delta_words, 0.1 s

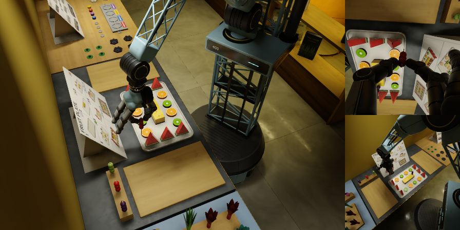R -131 937 807, 0 100 0, -92 0 -39, 15, tips 0 -21 176, 30 105 171, 0 17 178, -30 106 171. Base. Camera 1129, 0 75 66, 100 0 0

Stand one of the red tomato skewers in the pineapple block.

R left 1 up 1 away 64 tipaway 0 close 14t500503499i500500500m500494498r500500499 B500500500
